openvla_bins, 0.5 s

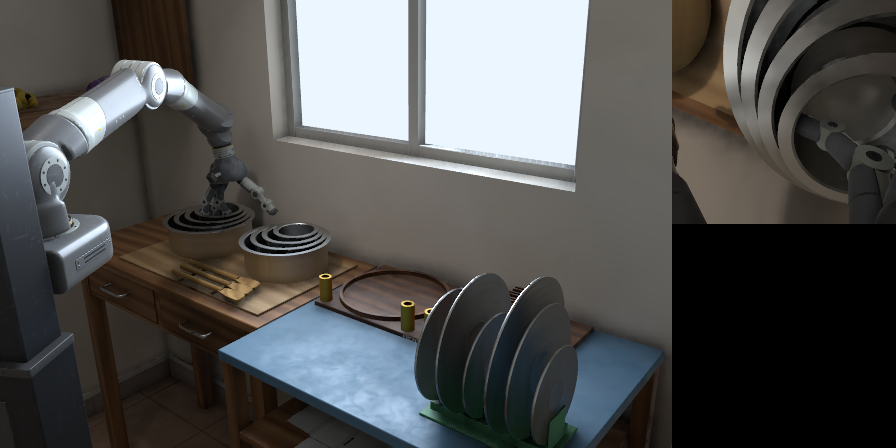R -278 -26 1969, 20 94 27, -89 6 45, 109, tips 0 -112 163, 30 104 170, 0 20 174, -30 104 170. Base. Camera 721, -4 -94 -34

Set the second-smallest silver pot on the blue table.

126 79 109 128 128 128 160 128 128 128 128 128 128 128 128 128 128 128 128 128 128 128
